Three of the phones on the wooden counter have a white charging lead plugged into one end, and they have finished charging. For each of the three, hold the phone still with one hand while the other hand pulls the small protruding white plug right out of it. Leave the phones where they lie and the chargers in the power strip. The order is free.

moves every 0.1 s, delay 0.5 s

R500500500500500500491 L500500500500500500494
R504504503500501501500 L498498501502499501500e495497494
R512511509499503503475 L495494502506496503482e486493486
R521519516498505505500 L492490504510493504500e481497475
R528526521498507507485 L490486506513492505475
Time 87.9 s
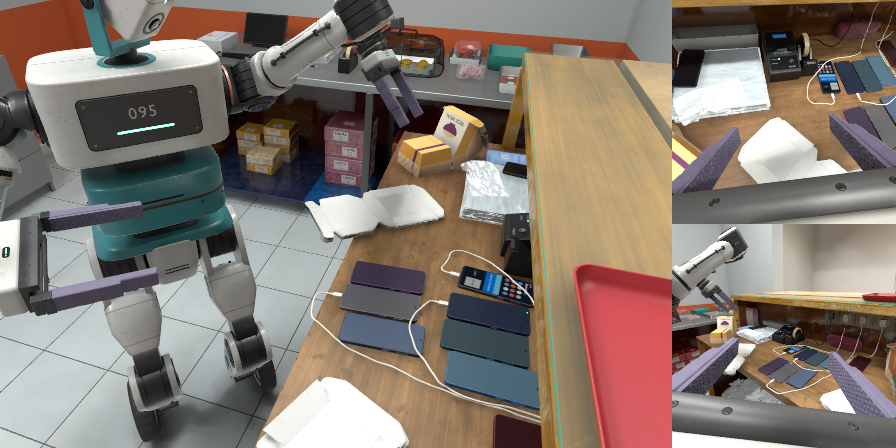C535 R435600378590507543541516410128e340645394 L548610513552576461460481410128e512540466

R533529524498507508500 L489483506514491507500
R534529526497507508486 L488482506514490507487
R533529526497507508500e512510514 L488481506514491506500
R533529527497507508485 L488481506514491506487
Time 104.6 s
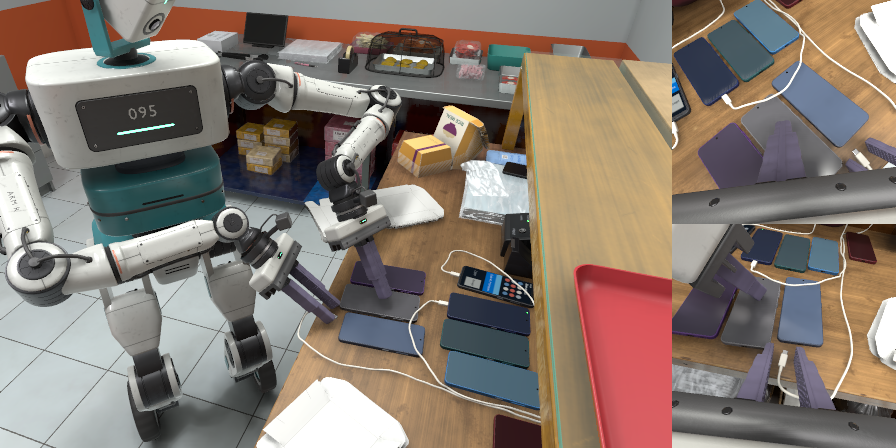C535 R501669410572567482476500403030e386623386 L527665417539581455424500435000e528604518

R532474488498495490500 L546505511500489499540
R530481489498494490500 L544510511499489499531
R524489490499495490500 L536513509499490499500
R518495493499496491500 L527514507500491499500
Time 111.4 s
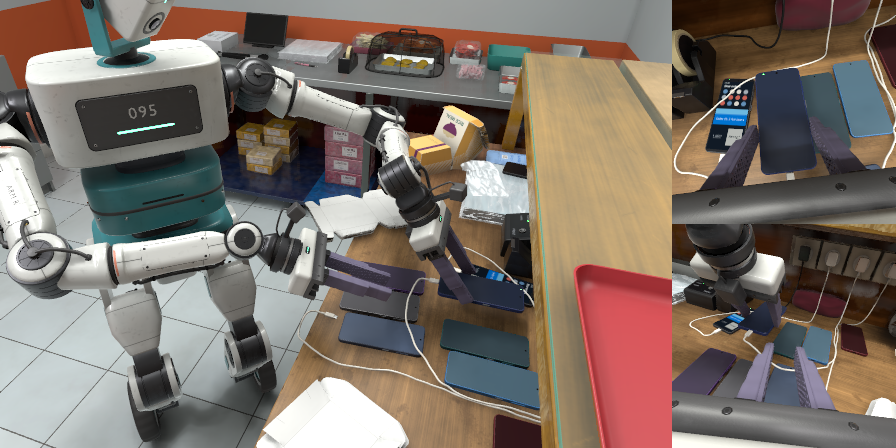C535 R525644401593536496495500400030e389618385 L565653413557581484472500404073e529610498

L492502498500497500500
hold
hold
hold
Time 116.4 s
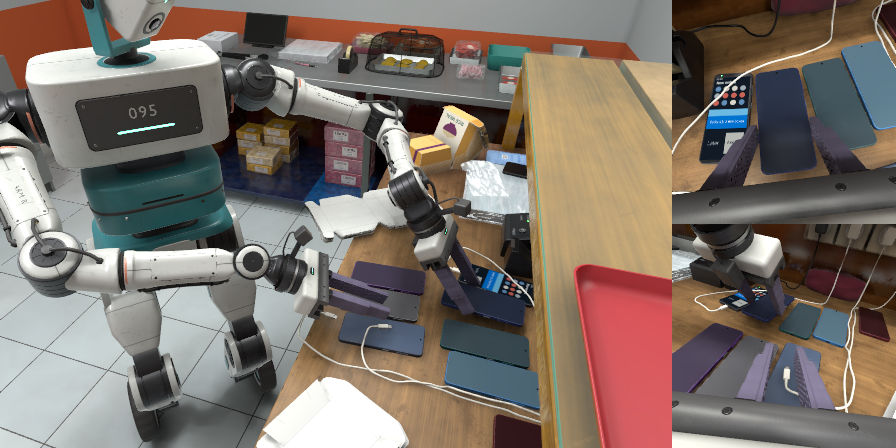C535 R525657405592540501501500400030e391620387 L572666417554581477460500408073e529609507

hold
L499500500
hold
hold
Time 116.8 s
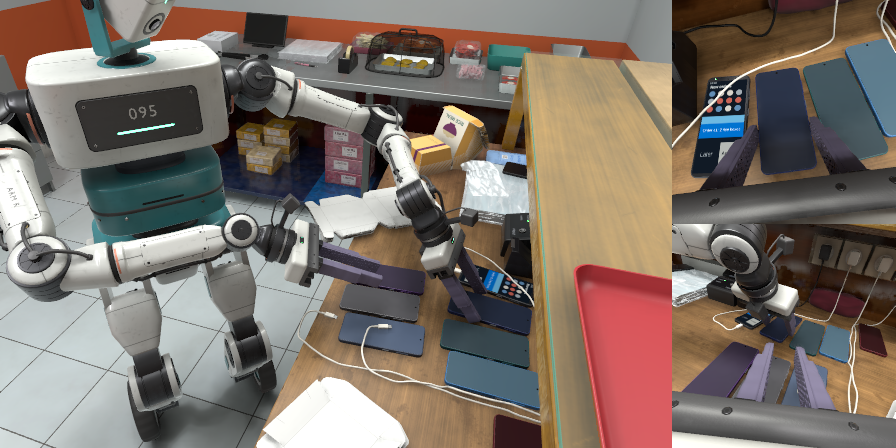C535 R521645413593536501502500400030e388620385 L575670416554581476459500409073e528611506

hold
L500499500
L500494500
L501489501
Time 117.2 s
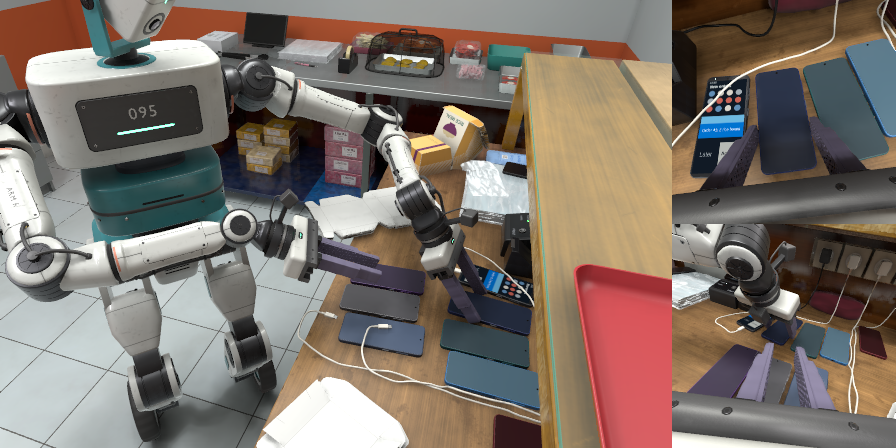C535 R521644413593536501502500400030e388620385 L575670416554581476460500409075e528611506

L503484507500501500500
L507482516500503500500
L512485529500504500500
L516490538500503500500
L515496537500503501500
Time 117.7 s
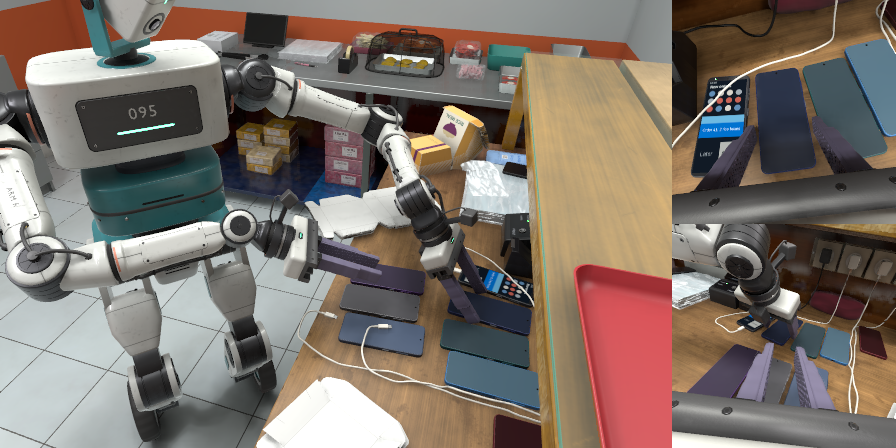C535 R521644413593536502502500400030e388620385 L575669416554581476459500409080e528611506

L512502530500503501500
L508507520500503500500
L504509511500502500500
L502506505
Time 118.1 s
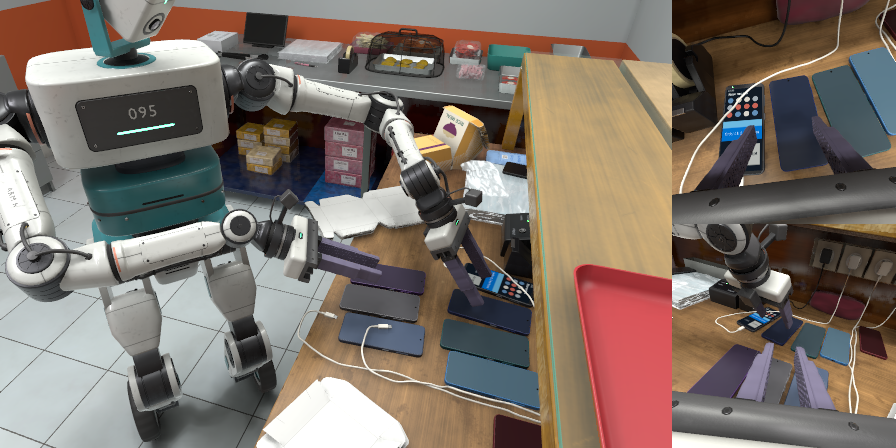C535 R521644413593536502502500400030e388620385 L578662423553581474456500410080e529603514

hold
hold
hold
hold
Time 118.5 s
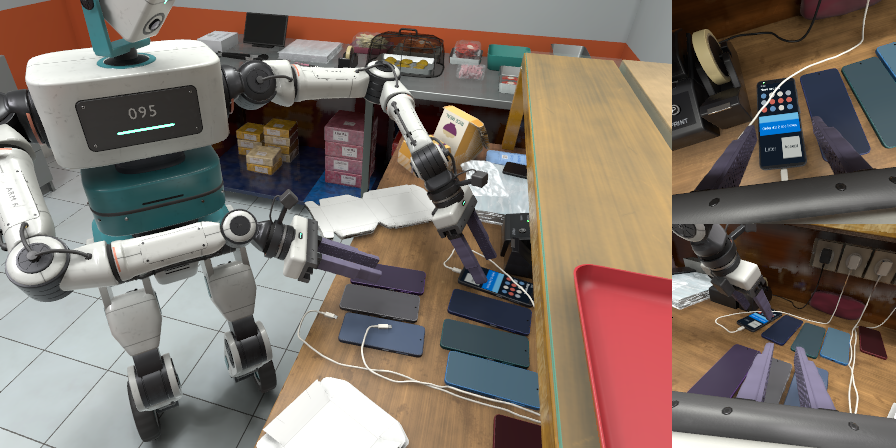C535 R521644413593536502502500400030e388620385 L583663436552581472452500412080e528590525

hold
L500501499
hold
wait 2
L502505499500501500500
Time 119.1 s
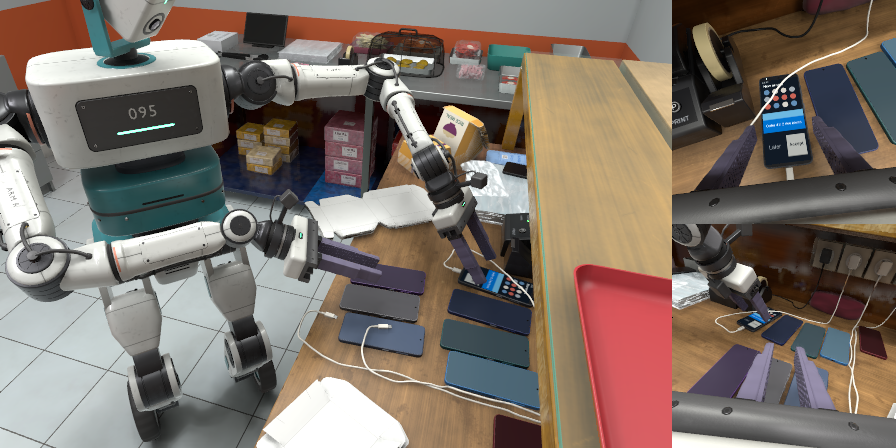C535 R521644413593536502502500400030e388620385 L584664437551581471452500412080e528590526

L503511498
L503513498
L503511499
L501508499
L501505500
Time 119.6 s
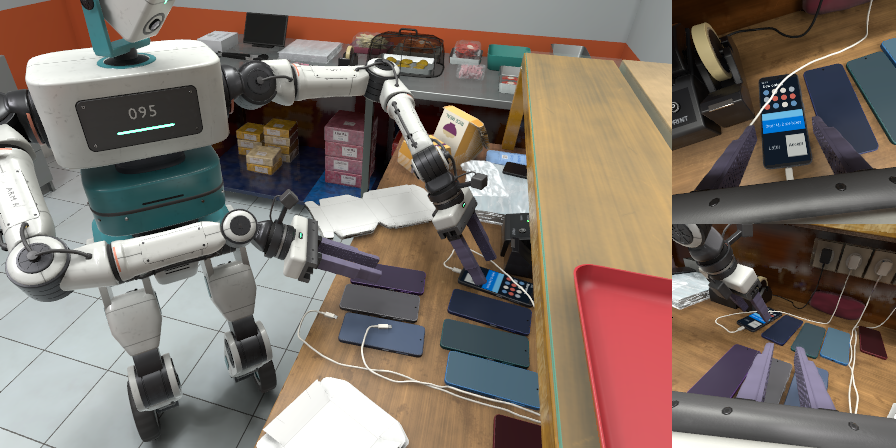C535 R521644413593536502502500400030e388620385 L584664437551581471452500412080e528590526

L500502500
hold
hold
L500501500500500500460
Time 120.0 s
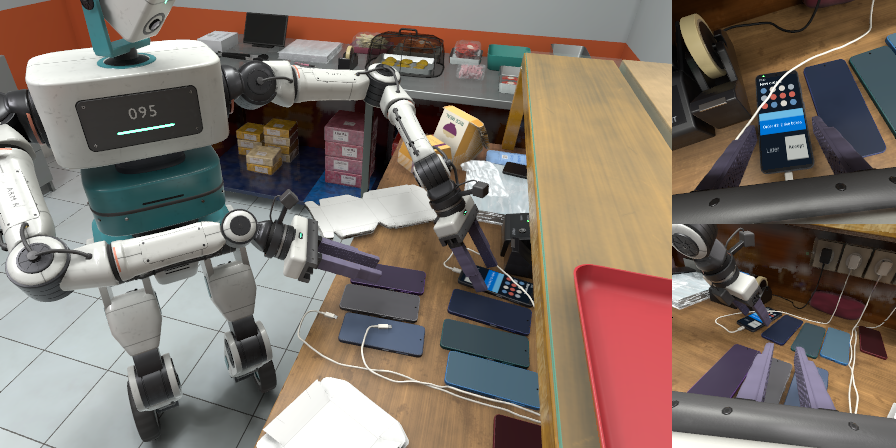C535 R521644413593536502502500400030e388620385 L585669436551581471451500413080e528593524

L500501500500500500460
L500501500500500500460
hold
L500501500500500500460
L500501500500500500490
L500500500500500501490
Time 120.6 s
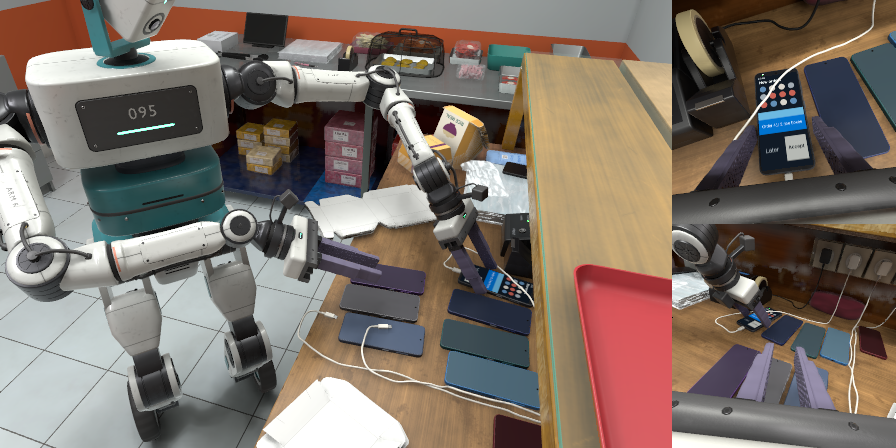C535 R521644413593536502502500400030e388620385 L585670436552581471451500413080e528594524

L500498500500500501490
L500495500500500500500
L500489500
L500483500
L493478501500496500500
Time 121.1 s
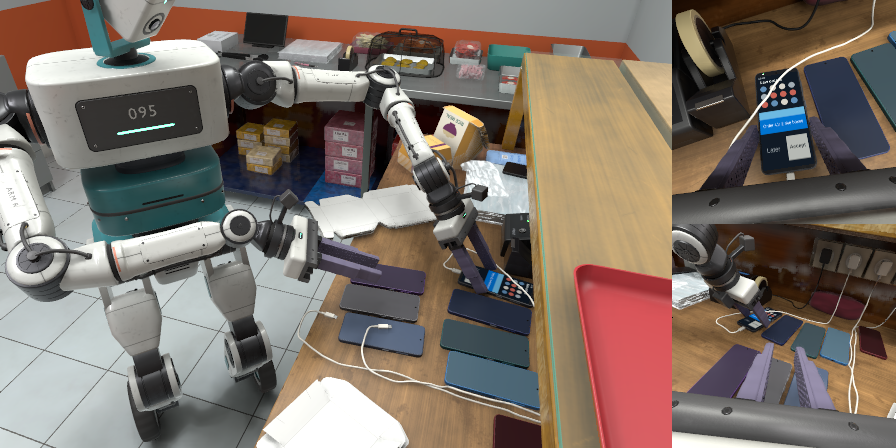C535 R521644413593536502502500400030e388620385 L585670436551581471451500413073e528594524

L485475501500493500500
L477472496500490499500
L472472489500489499500
L469477481500488500500
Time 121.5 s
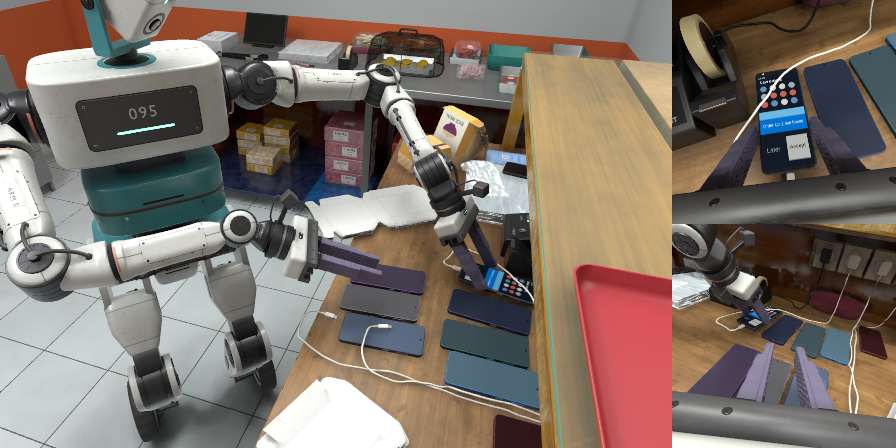C535 R521644413593536502502500400030e388620385 L585668436551581471451500413073e528593524

L468482476500489500500
L467487472500489500500
L467490471499489500500
L467494471499489500500
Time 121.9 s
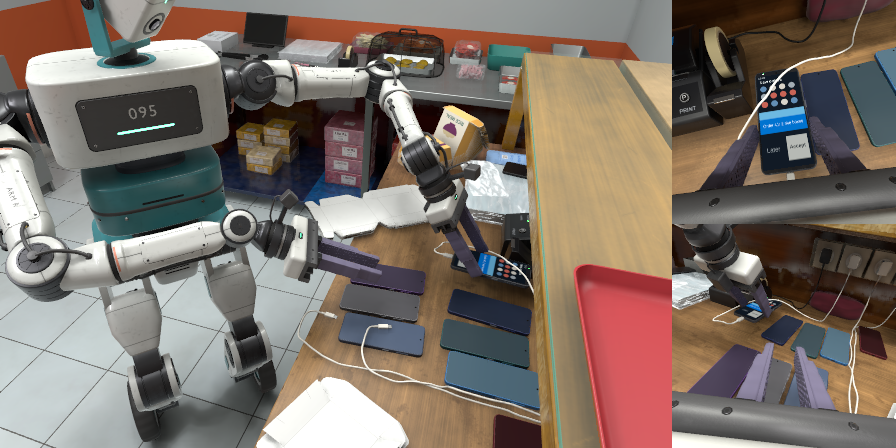C535 R521644413593536502502500400030e388620385 L577657435554581478462500408073e528591525

L467497473500489500500
L470499479500489499500
L475501485500490499500e493508466
L482502492500493500500e497499479
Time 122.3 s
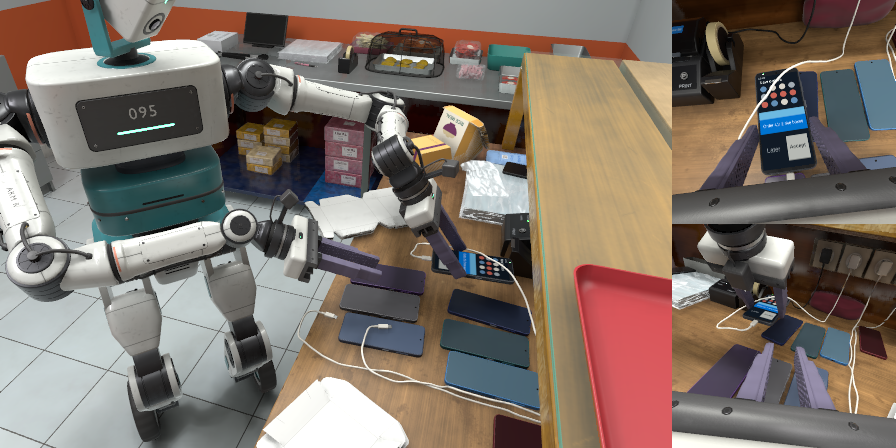C535 R521644413593536502502500400030e388620385 L563649425557581487478500402073e530604510

L488502497500496500500e501493490
L494501500500498500500e502494497
Le501497499
hold
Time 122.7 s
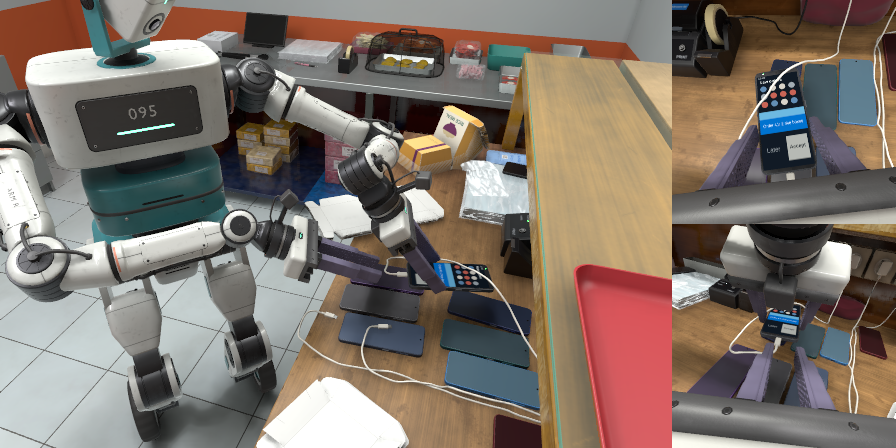C535 R521644413593536501502500400030e388620385 L549648415559581497495500400073e527614488

L500500500
hold
hold
hold
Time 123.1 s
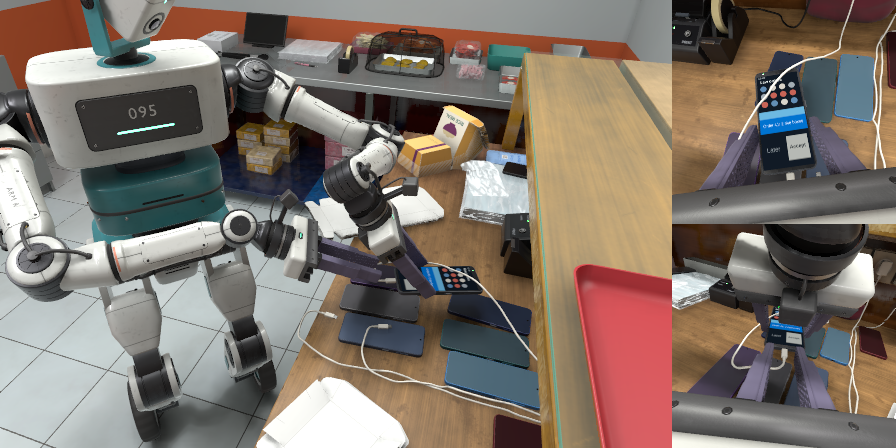C535 R521644413593536502502500400030e388620385 L545649413559581501501500400073e527613482

L500499501
hold
hold
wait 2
R507503500
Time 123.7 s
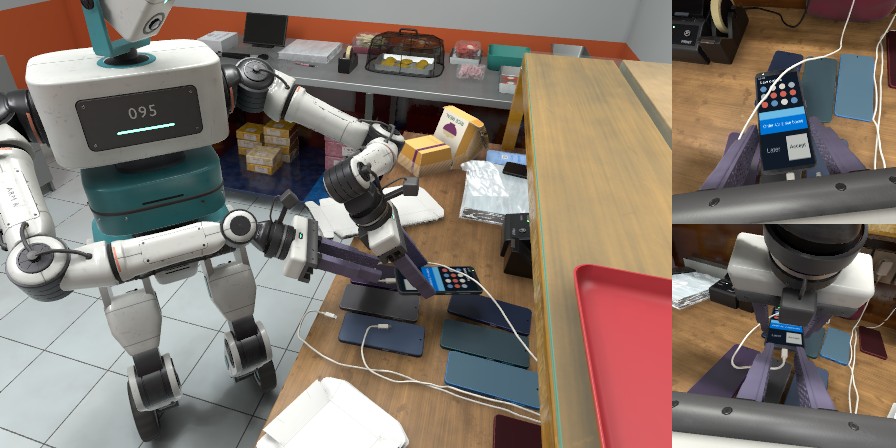C535 R521644413593536502502500400030e388620385 L545649413559581501501500400073e527613482

R515507500
R517509501
R515509500
R510506500
R505504500
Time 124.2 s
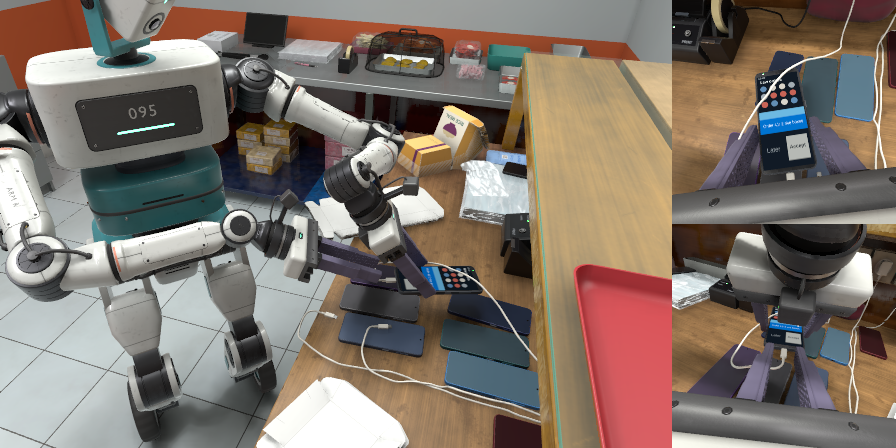C535 R522644413593536502502500400030e388619385 L545649413559581501501500400073e527613482

hold
hold
R500500500500501500470
R500500500
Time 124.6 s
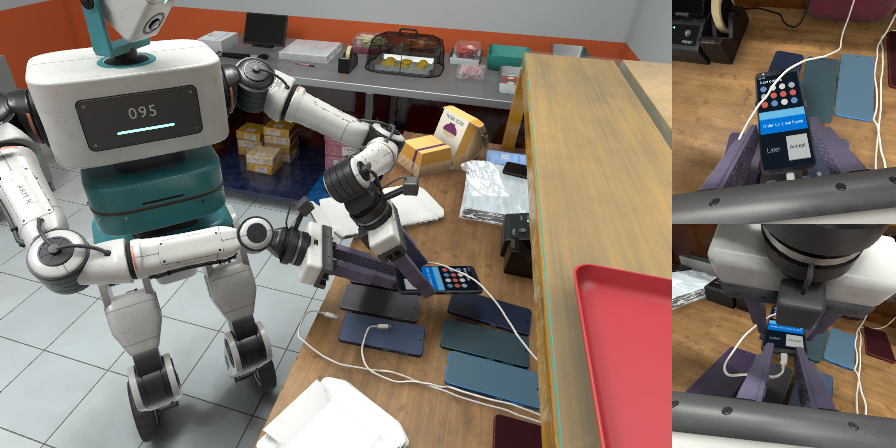C535 R529648413593536502502500400030e393620389 L545649413559581501501500400073e527613482

hold
hold
hold
hold
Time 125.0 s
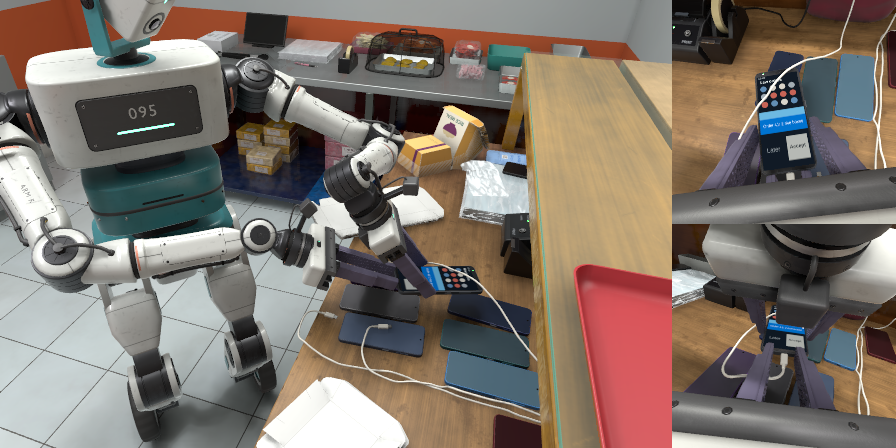C535 R529648413593536501502500400030e395620390 L545649413559581501501500400073e527613482

R499499501
R496499501
R493499501
R489500500
R486500500
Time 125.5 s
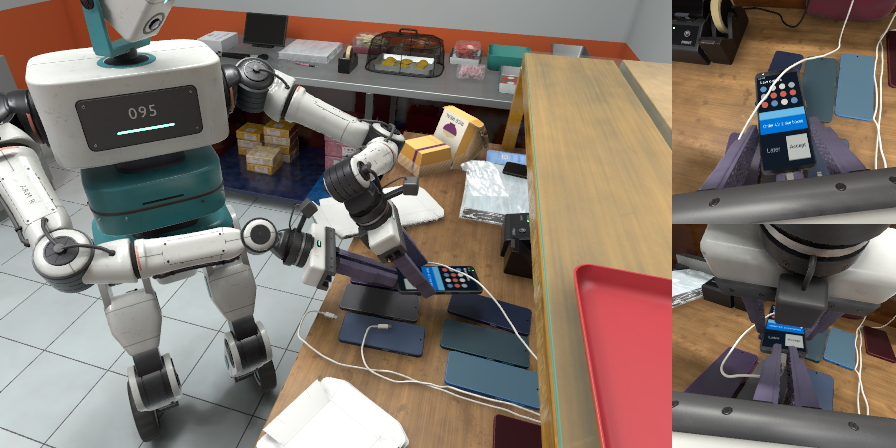C535 R529648413593536501501500400009e395620391 L545649414559581501501500400073e527613483

R487500499 L500500500
R490500499
R494500499
R498500500
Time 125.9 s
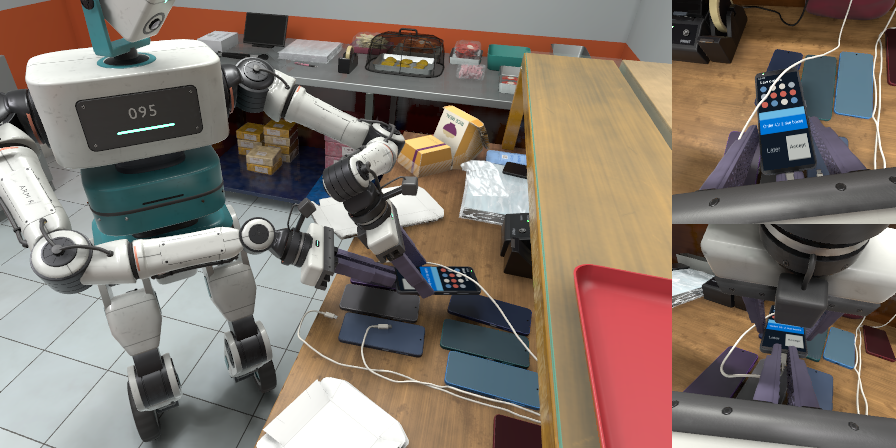C535 R528648413593536501501500400009e394621390 L544649413558581500500500400073e527613483

hold
hold
hold
hold
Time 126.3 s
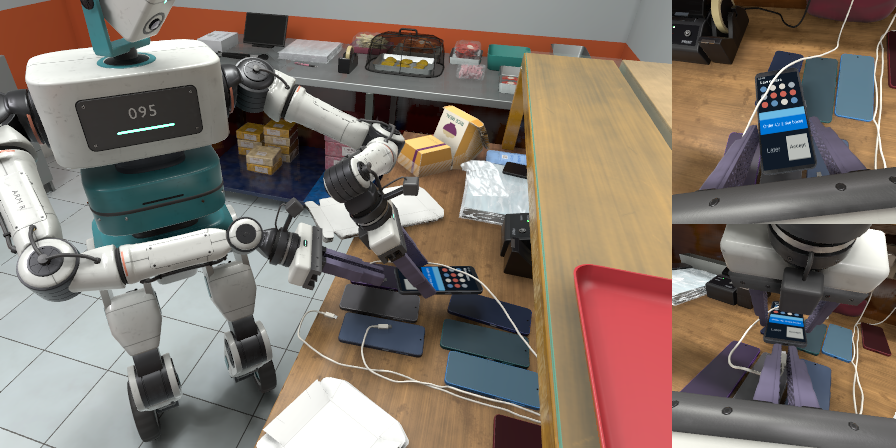C535 R523648413593536501501500400009e389623388 L545649413559581501501500400073e527613483

hold
R500502500
R500514500500498501500 L500500499499501502500
R501527500500497503500e503498500 L501500497498503505500e505491507
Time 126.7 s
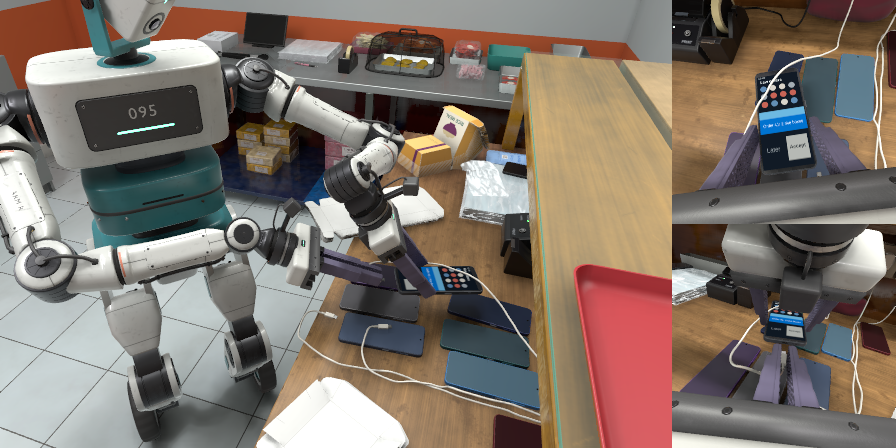C535 R522648413593536501501500400009e388623388 L545649413559581501501500400073e527613483

R501533500500497505500 L501500495498506509500
R500532500500497505500 L500499494497508511500e506488513
R500526500500498504500e503505506 L500499494497508512500
R500518500500498503521e502505506 L501499494497508512500
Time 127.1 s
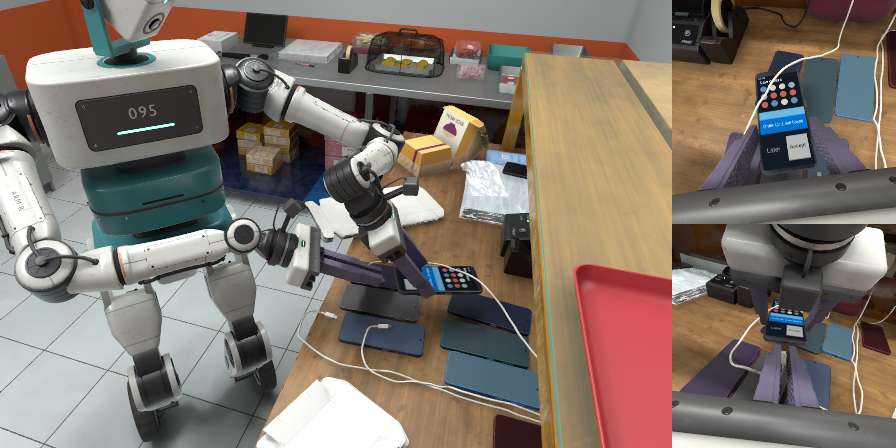C535 R522649413593536501501500400009e388623388 L545649413558581501501500400073e527613483

R500510500e501502503 L501500494497508512500
Re501500500 L500500494496509512500
L500499494497509512500
R500499500 L500498494497508511500
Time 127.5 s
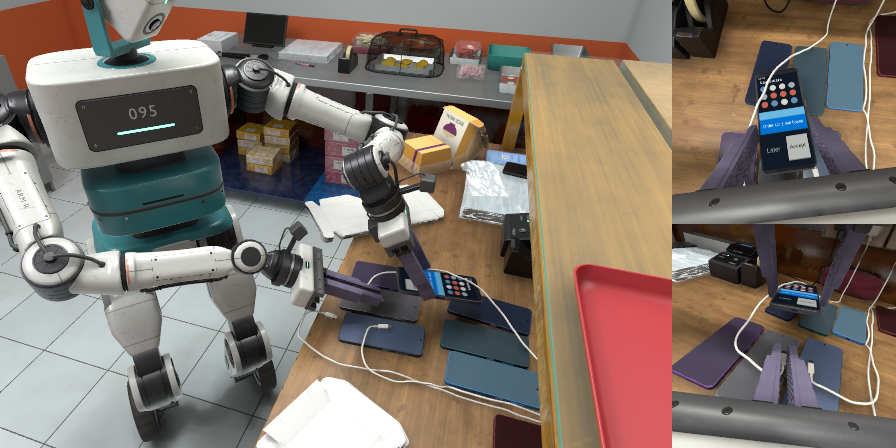C535 R523663413591542505506500400009e390623389 L545649411546589493492496400073e529609487

L500498495497506509500
R500498500 L501498497497505506500
R498493500 L503495501499504501500
R495486500500500500511 L506493506500503494500
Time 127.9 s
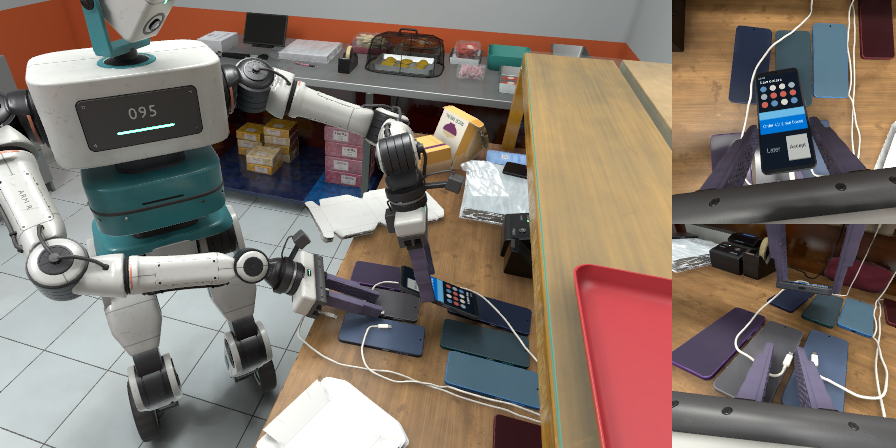C535 R523667413590544507507500400030e391624390 L545650409526595483480488403073e530607491

R485479500 L512493514500504488500
R476473500500500500540e479493481 L518496522500506486500
R470473499e475492480 L522500529500506485500
R469476500500500500540e474493482 L524505533500506485500
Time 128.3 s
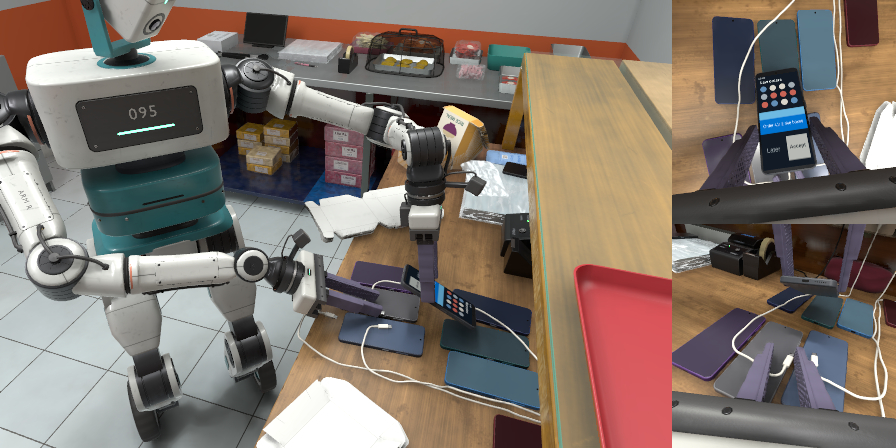C535 R523666413590544507507500400030e391624390 L546649407512597478473482405073e530606493

R473479500500500500540e478494485 L526510536500506485500
R479483500500500500540e484495489 L529514536500506485500
R489491500500500500527 L530517534500505487500
L531520530500503490500
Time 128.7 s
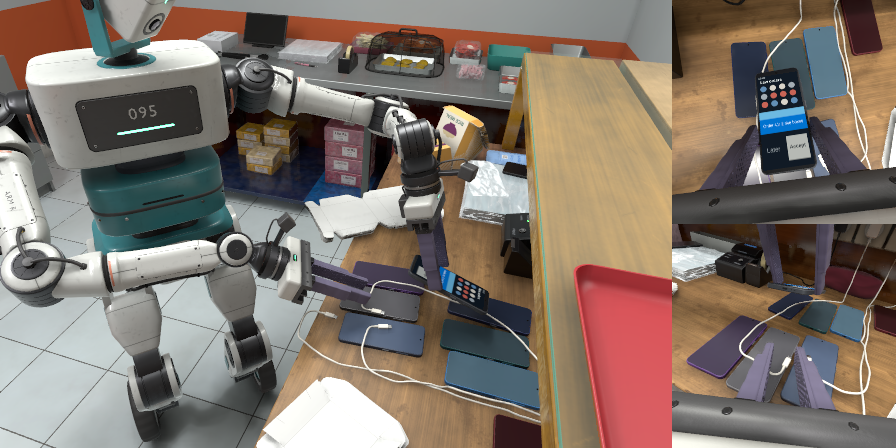C535 R515656413590544506507500400030e385622385 L552647414528593476463487408073e531603501

L533524523500502494500
L534527516
R500500500 L530523507
L523518498
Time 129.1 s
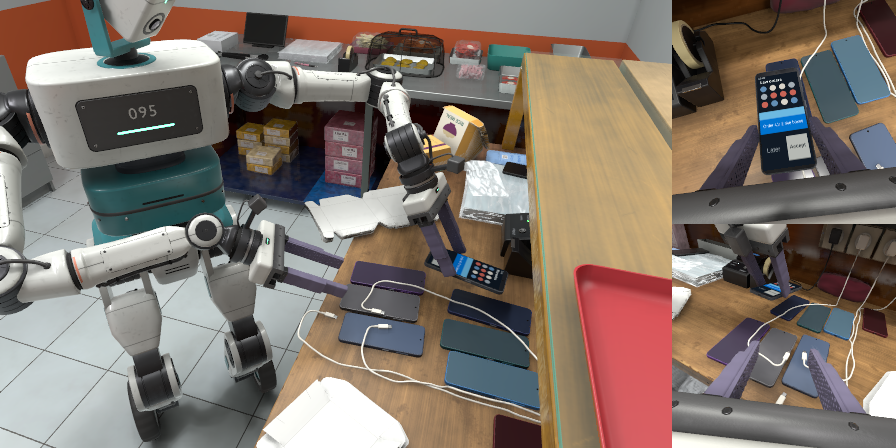C535 R504648413590544506507500400080e376619378 L564652429546584472453497412073e529593521

L516514495
L510512494
L504508497
L501505499500500500510
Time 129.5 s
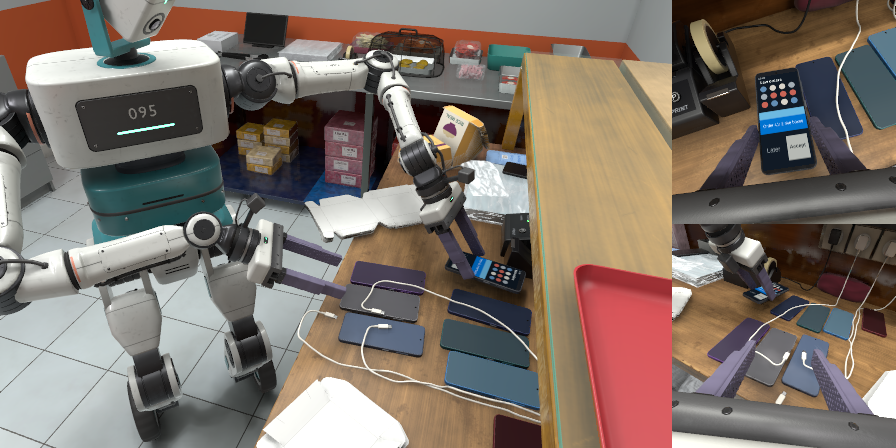C535 R504648413590544506507500400081e375619378 L579663438551581471451500413073e527586528

L500502500500500500507
hold
hold
hold
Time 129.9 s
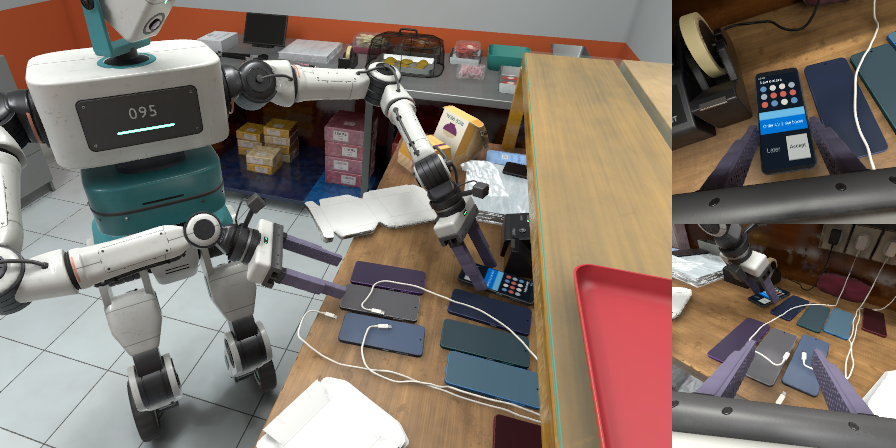C535 R504648413590544506507500400081e375619378 L585670436551581471451500413073e528592524

hold
hold
hold
L500494500
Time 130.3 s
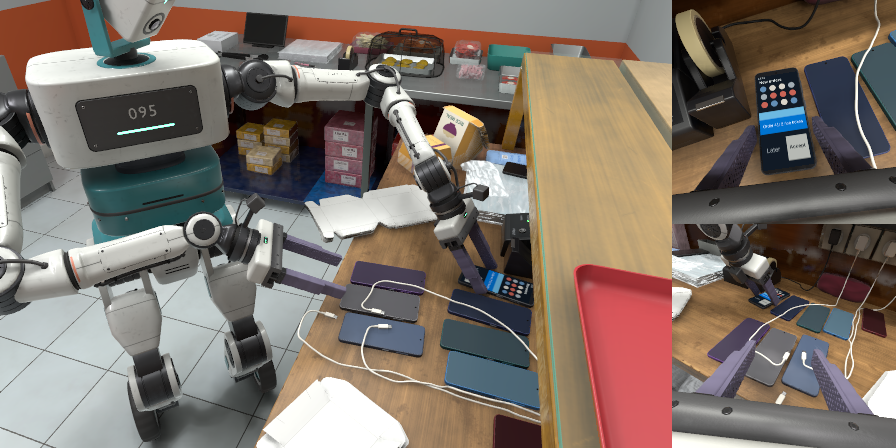C535 R504648413590544506507500400081e375619378 L585670436551581471451500413080e528593524

L499486501
L494477504
L486472507
L474471514
L465474519
L467479518
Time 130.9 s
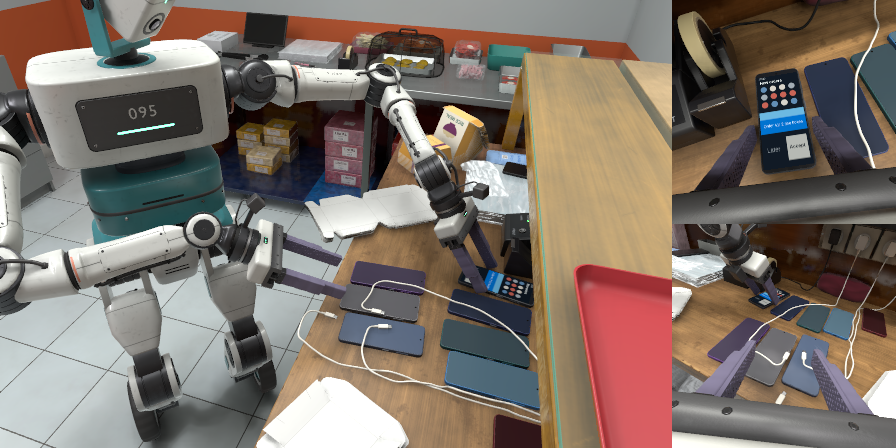C535 R504648413590544506507500400081e375619378 L585669436551581471451500413080e528592524

L475484514
L486492508
hold
hold
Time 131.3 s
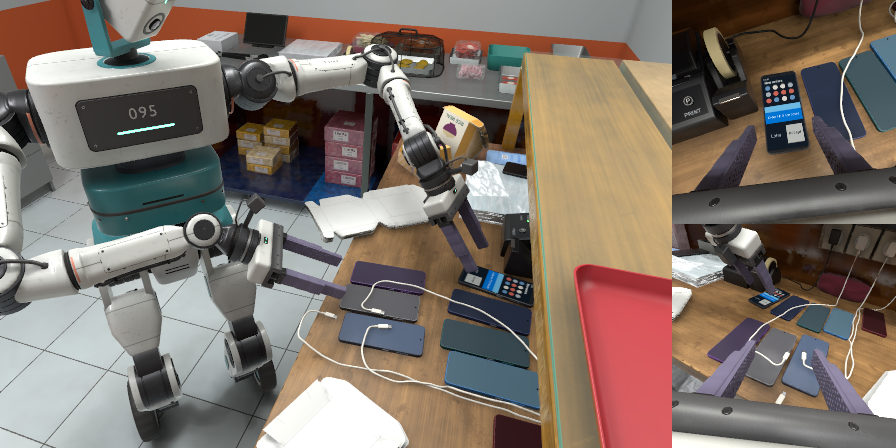C535 R504648413590544506507500400081e375619378 L576657441551581471451500413080e526583529

hold
hold
hold
L500500500
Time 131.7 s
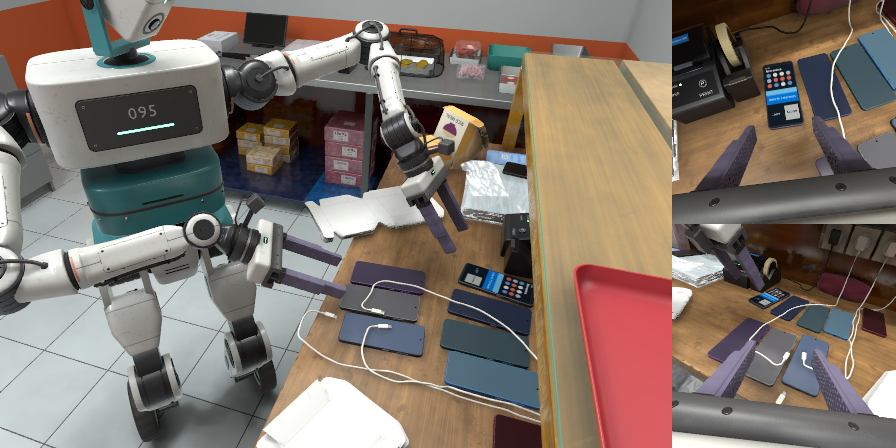C535 R504648413590544506507500400081e375619378 L567651446551581471451500413080e522571535

hold
hold
hold
hold
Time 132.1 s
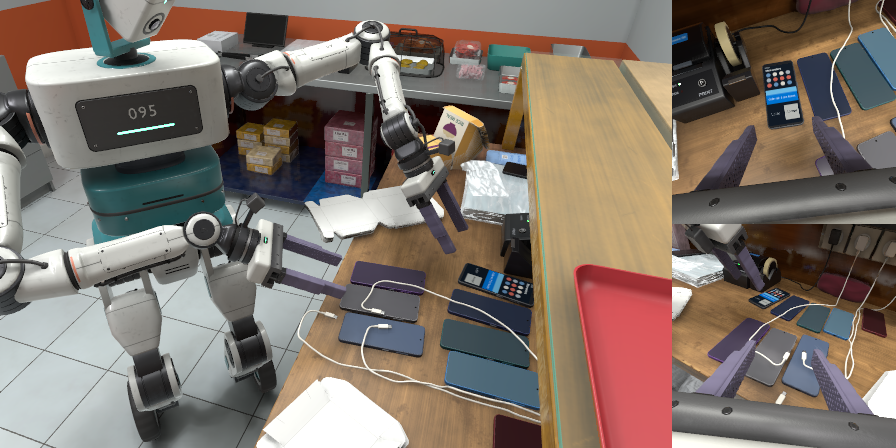C535 R504648413590544506507500400081e375619378 L567651446551581471451500413080e522571535

hold
hold
hold
hold
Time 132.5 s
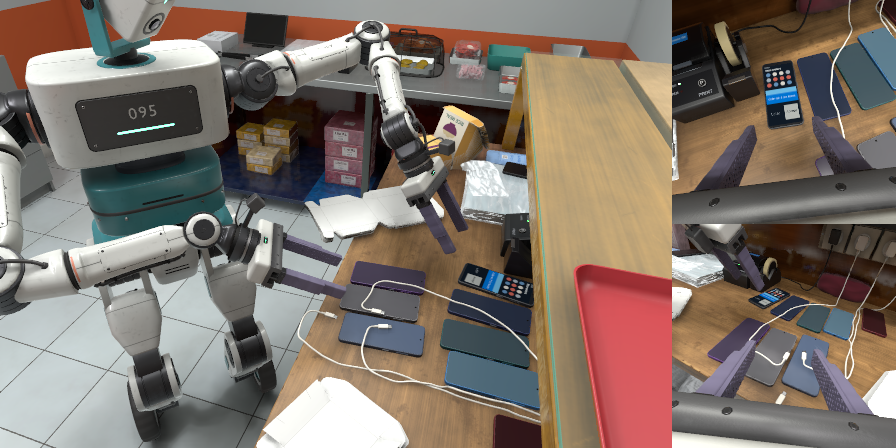C535 R504648413590544506507500400081e375619378 L567651446551581471451500413080e522571535

done
